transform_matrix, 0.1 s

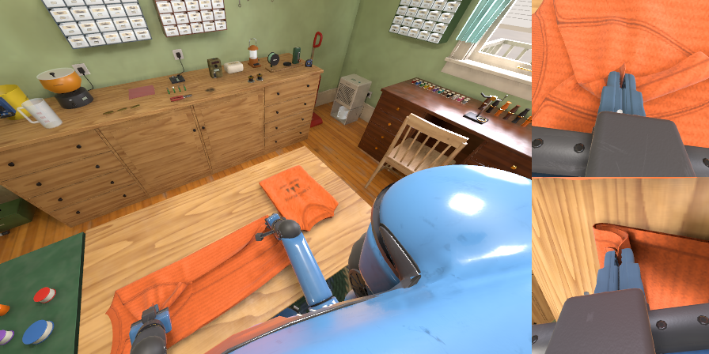R 449 -248 40, 60 -1 -80, -79 -15 -59, 5. L 347 244 59, 63 17 -76, -1 -98 -22, 4. Base. Head -29 49. Camera 91 -36 826, 58 -32 -75, -48 -88 0
right matrix: 0.112 -0.792 0.600 0.449 -0.989 -0.146 -0.008 -0.248 0.094 -0.593 -0.800 0.040; gripper: 0.005
left matrix: 0.776 -0.008 0.630 0.347 -0.144 -0.976 0.166 0.244 0.614 -0.219 -0.759 0.059; gripper: 0.004
base: 0.000 0.000 0.000
head: -0.500 0.849

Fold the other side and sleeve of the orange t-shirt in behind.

right matrix: 0.117 -0.766 0.632 0.448 -0.988 -0.154 -0.003 -0.248 0.100 -0.624 -0.775 0.036; gripper: 0.007
left matrix: 0.768 -0.005 0.641 0.339 -0.151 -0.973 0.173 0.244 0.623 -0.229 -0.748 0.052; gripper: 0.006
